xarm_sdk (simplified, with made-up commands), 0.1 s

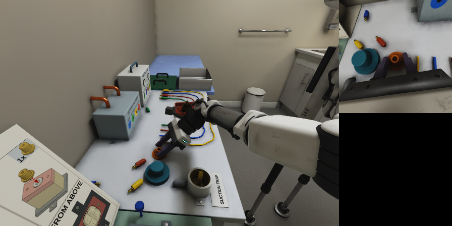R 742 -184 26, 72 -5 -69, -7 -100 -1, 41. Camera 805 233 438, -20 -83 -52, -97 24 -1
arm.set_servo_cartesian([742.1, -183.8, 25.9, -179.5, -46.4, -4.6])
arm.set_gripper_position(313)

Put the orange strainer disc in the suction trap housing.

arm.set_servo_cartesian([742.0, -183.8, 26.2, -179.5, -46.4, -4.6])
arm.set_gripper_position(128)
